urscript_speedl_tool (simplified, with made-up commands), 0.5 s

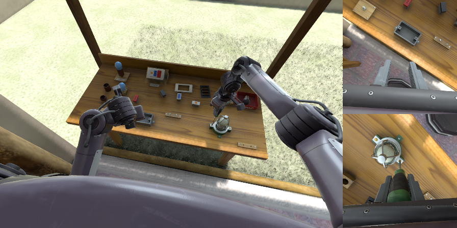R 233 666 439, 1 100 0, -80 1 -60, 29. L -165 566 335, -12 91 40, 96 0 29, 34. Base. Head 11 57. Camera 840, 0 84 54, 100 0 0

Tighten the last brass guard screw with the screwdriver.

right: speedl(in_tool([-0.001, 0.002, 0.000, -0.01, 0.01, 2.09]), a=5)
right: rq_move(255)
left: speedl(in_tool([0.000, 0.000, 0.000, 0.00, 0.00, 0.00]), a=5)
left: rq_move(176)
set_base([0.000, 0.000, 0.000])
set_head([0.00, 0.00])
